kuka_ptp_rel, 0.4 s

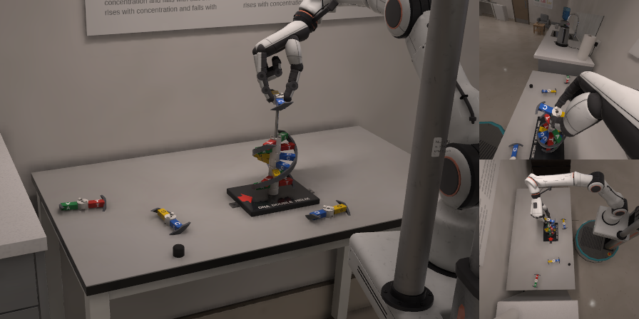R joints -10 40 60 3 117 -113, 593 258 286, -41 1 -91, -1 100 2, 11, tips 22 43 176, 23 86 178, 10 64 89, -15 61 79, -31 59 72. Torso joints 492. Camera -1015 623 794, 91 -16 -38, -16 -99 3

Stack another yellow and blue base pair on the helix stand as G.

PTP_REL {A1 0.02, A2 0.57, A3 1.91, A4 1.33, A5 -2.70, A6 -0.21}
GRIP(0.0)
